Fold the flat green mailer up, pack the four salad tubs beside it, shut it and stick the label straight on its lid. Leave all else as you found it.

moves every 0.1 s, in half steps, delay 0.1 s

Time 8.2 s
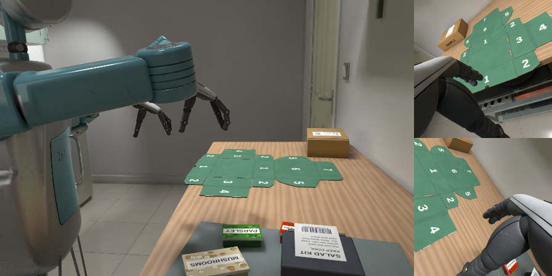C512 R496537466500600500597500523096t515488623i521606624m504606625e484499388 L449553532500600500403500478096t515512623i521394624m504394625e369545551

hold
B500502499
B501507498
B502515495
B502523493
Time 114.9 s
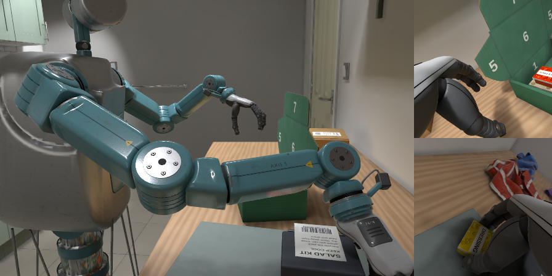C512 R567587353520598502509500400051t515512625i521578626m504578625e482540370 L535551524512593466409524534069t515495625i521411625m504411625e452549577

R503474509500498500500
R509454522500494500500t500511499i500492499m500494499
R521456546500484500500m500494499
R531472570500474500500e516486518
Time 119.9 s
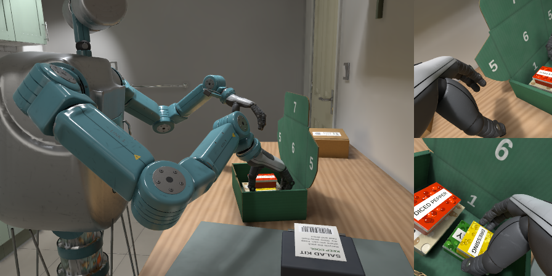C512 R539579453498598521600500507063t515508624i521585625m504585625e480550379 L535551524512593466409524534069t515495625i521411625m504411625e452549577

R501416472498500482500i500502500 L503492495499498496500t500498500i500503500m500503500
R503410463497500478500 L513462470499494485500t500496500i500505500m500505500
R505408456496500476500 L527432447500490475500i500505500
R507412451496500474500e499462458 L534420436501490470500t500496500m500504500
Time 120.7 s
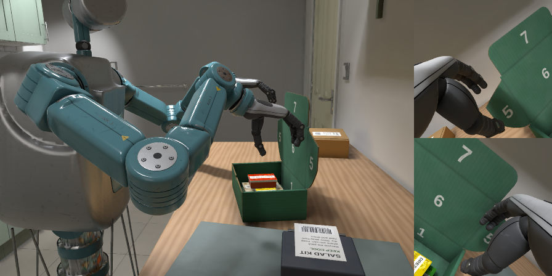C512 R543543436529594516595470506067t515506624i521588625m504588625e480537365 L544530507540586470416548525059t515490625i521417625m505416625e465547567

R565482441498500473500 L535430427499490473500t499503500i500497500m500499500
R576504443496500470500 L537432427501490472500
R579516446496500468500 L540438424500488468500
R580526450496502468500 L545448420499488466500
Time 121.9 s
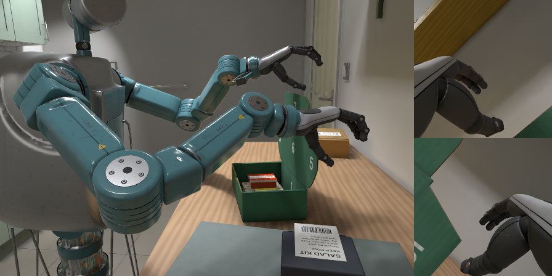C512 R571542414563577510576436509067t515506624i521588625m504588625e472540357 L569504469583553482448585511058t515489625i521417625m505417625e484539533

L500502500
L496512501
L492520501
L484518501499500496500
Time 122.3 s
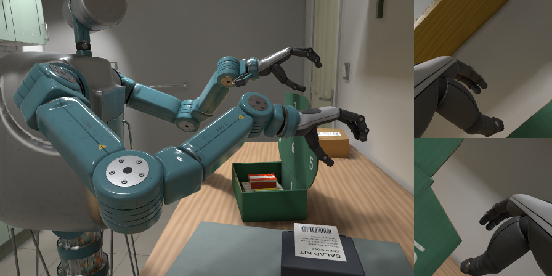C512 R571542414563577511576436509067t515506624i521588625m504588625e472540357 L569506469583553482448585511058t515489625i521417625m505417625e483539533

L477510501498500494500
L470504499499500492500
L468506498499500492500
L464508499497500492500t500502499
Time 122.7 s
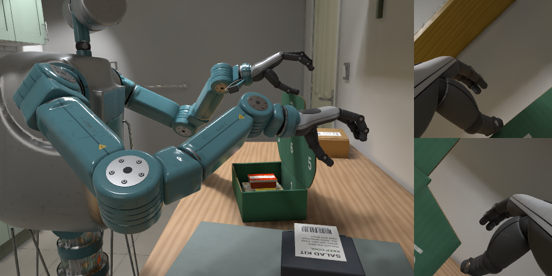C512 R571542414563577511576436509067t515506624i521588625m504588625e472540357 L562507469586548482453588511056t515487625i521417625m505417625e480546535

L462508500497500492500
L462510500499500490500t501504499e483526512
L462512500499500490500t501506500e480526511
L462518500497500491500t501507500e475530508
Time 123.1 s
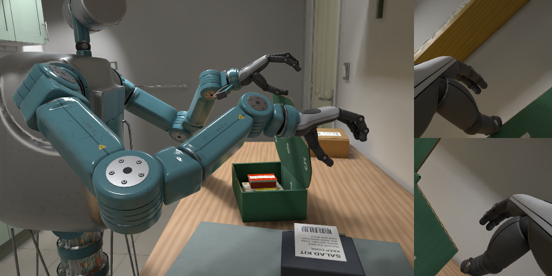C512 R571542414563577511576436509067t515506624i521588625m504588625e472540357 L555508469588543481458590510053t515485624i521417625m505417625e477550536

L464524499497500491500t501508500
L468532500499500492500t501510500
L472540499499500492500
L479554499t500515500
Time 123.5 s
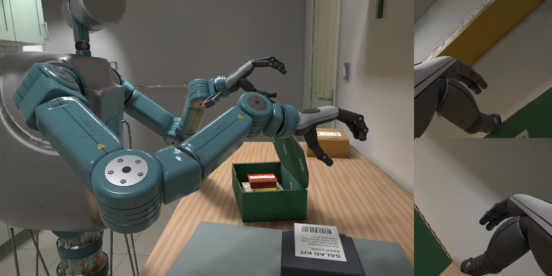C512 R571541414563577511576436509067t515506624i521588625m504588625e472540357 L546510469591536480465593508049t516481624i521417625m505417625e472556538

L485568499t500518500
L497578497502498506500t500522500
L501570497501500510500t500516500e475522506
L510562499503500516500e488508508
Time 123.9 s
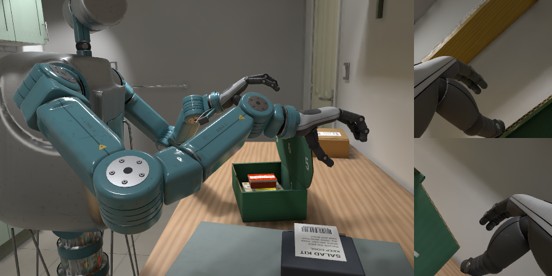C512 R571542414563577511576436509067t515506624i521588625m504588625e472540357 L542523469591537480464593508061t516493624i521417625m505417625e464564539

L523560501504500520500t500507500e499500504
L538556500505500522500t499505499e508492499
L544546500504500520500t499503499e516486497
L532526500504500511500t499502500
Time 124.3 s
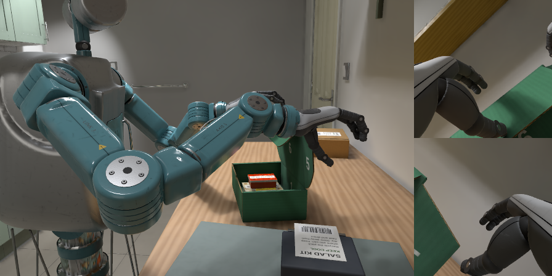C512 R571542414563577510576436509067t515506624i521588625m504588625e472540357 L547534469585550481451587511065t516497624i521417625m505417625e464564540

Lt499500500
Lt499499500
L503502501t499497500
Lt499497500
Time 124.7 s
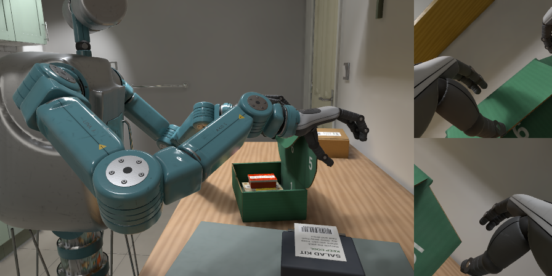C512 R571542414563577511576436509067t515506624i521588625m504588625e472540357 L550536469583553482448585512063t515495624i521417625m505417625e466562539

Lt499497500
Lt499498500
Lt499498500
hold
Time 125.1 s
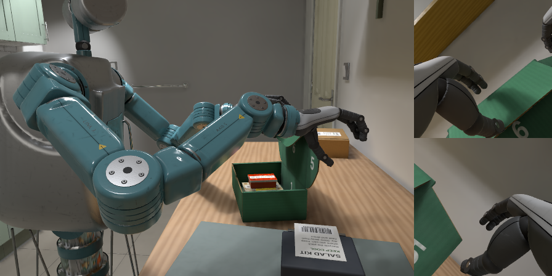C512 R571542414563577511576436509067t515506624i521588625m504588625e472540357 L550536469583553482448585512059t515491624i521417625m505417625e466562539

L497498503t499499500
L482478514499498504500
L468462532501498508500t499503500i500497500m500497500
L481472551501498510500t499506500i500495500m500495500
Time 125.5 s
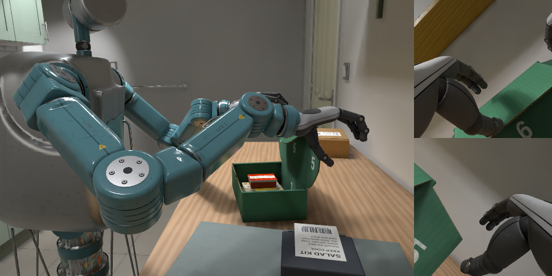C512 R571542414563577511576436509067t515506624i521588625m504588625e472540357 L546532472581555482446583511058t515489624i521416625m505416625e466561542

L505494566502496512500t499507500
L529514581502494514500t499506500e494480559
L538524591501494515500t500502500e490478564
L538526595501494515500t501499500e485478564
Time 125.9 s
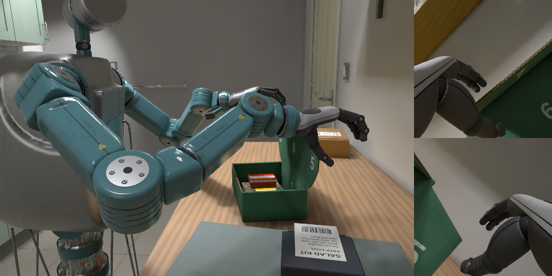C512 R571542414563577511576436509067t515506624i521588625m504588625e472540357 L550534489576564486437577510069t514496624i521412625m504412625e465557554

L534524596501494515500e483476563
L535522598501492515500e483472558
L538522595501492515500e488470548
L559518571501492516500e513468521
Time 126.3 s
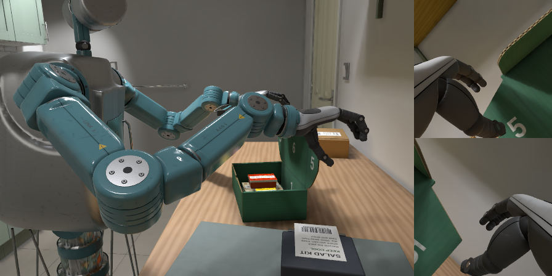C512 R571542414563577511576436509067t515506624i521588625m504588625e472540357 L557539507570571489430571507068t515495624i521412625m504412625e462553564

L576514544501492515500e535468493
L555508520501494510500e529480486
hold
L500498500500500500500
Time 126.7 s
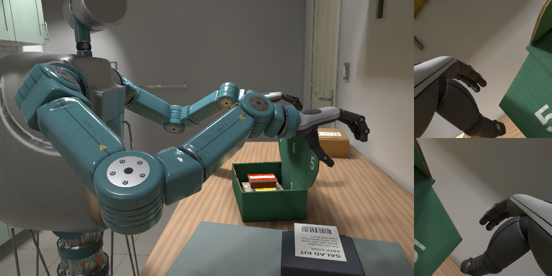C512 R571542414563577511576436509067t515506624i521588625m504588625e472540357 L569542516564577493423564504067t515495624i521412625m504412625e466547565

hold
hold
hold
hold
R502500514 L502502493
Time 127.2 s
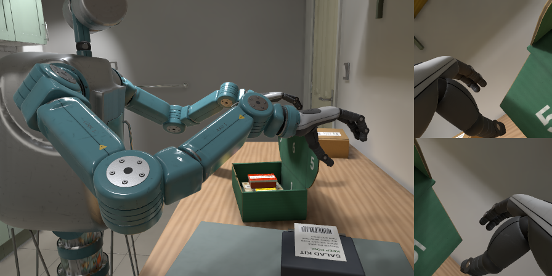C512 R571542414563577511576436509067t515506624i521588625m504588625e472540357 L568541516564577493423564504067t515495624i521412625m504412625e467547565

R502500527 L504502488
R502500525 L506502485
R497500518 L500500487
R489500512502500499500e500500500 L489498487
